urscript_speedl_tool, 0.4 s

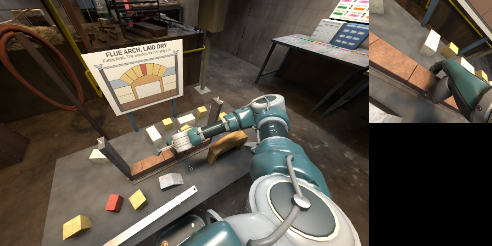R -64 617 331, 3 99 -11, -46 11 88, 51, tips 15 16 124, 24 82 126, 7 82 125, -10 43 56, -22 42 51. Base. Camera 684, 0 75 66, 100 0 0

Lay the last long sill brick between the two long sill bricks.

speedl(in_tool([0.001, 0.002, 0.000, 0.00, 0.00, 0.00]), a=5)
rq_move(104)
set_thumb([-0.009, -0.106, 0.033])
set_index([0.004, 0.061, 0.009])
set_middle([0.001, 0.064, 0.016])
set_ring([0.000, 0.000, 0.000])
set_little([0.000, 0.000, 0.000])
set_base([0.000, 0.000, 0.000])
